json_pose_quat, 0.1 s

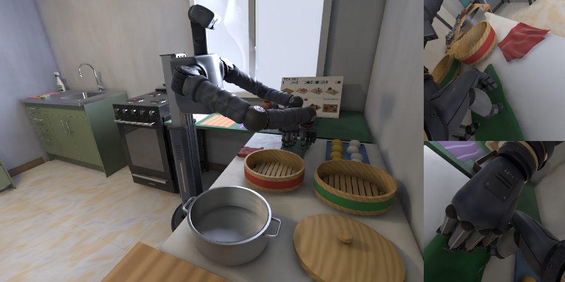R 546 80 24, 0 0 -100, 13 99 -1, 40, tips 15 20 124, 21 74 125, 4 75 125, -13 75 122, -28 77 109. L 461 83 25, 0 0 -100, 13 99 0, 40, tips 14 -19 124, 21 -74 125, 4 -74 125, -13 -74 122, -28 -77 109. Base. Camera 528 -1026 521, -38 84 -39, 92 38 -8
{"right": {"position": [0.546, 0.080, 0.024], "rotation": [0.002, -0.068, -0.998, 0.003], "gripper": 0.040, "thumb": [0.015, 0.020, 0.124], "index": [0.021, 0.074, 0.125], "middle": [0.004, 0.075, 0.125], "ring": [-0.013, 0.075, 0.122], "little": [-0.028, 0.077, 0.109]}, "left": {"position": [0.461, 0.083, 0.025], "rotation": [0.001, -0.066, -0.998, 0.002], "gripper": 0.040, "thumb": [0.014, -0.019, 0.124], "index": [0.021, -0.074, 0.125], "middle": [0.004, -0.074, 0.125], "ring": [-0.013, -0.074, 0.122], "little": [-0.028, -0.077, 0.109]}, "base": [0.000, 0.000, 0.000]}

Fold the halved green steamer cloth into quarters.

{"right": {"position": [0.545, 0.081, 0.021], "rotation": [-0.003, -0.067, -0.998, -0.001], "ring": [-0.013, 0.074, 0.122]}, "left": {"position": [0.461, 0.083, 0.021], "thumb": [0.015, -0.019, 0.124]}}
